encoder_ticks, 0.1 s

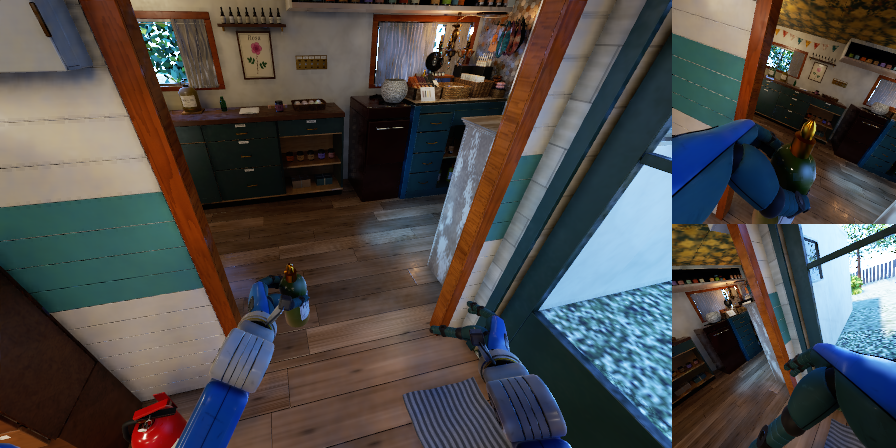R joints -13 17 -10 134 -10 -57 95, 513 -216 969, 69 49 -53, 58 -82 0, 96, tips 15 -12 123, 21 106 124, 4 106 125. L joints -6 10 -19 134 -21 -65 97, 527 149 1002, 71 -49 -50, -57 -82 0, 52, tips 15 -10 124, 21 -76 125, 4 -77 125. Torso joints 666. Base. Head 6 36. Camera 141 9 1472, 81 8 -58, 10 -99 0
1903,2245,1932,3572,1937,1394,3134,96,15,-12,123,21,106,124,4,106,125,1981,2160,1833,3576,1811,1306,3154,52,15,-10,124,21,-76,125,4,-77,125,666,0,0,2048,2114,2452

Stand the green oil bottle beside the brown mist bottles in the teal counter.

1900,2245,1932,3575,1935,1395,3135,96,15,-12,123,21,106,124,4,106,125,1978,2161,1833,3582,1812,1303,3153,37,20,-51,114,21,-50,118,4,-64,121,666,37,-2,2040,2114,2453
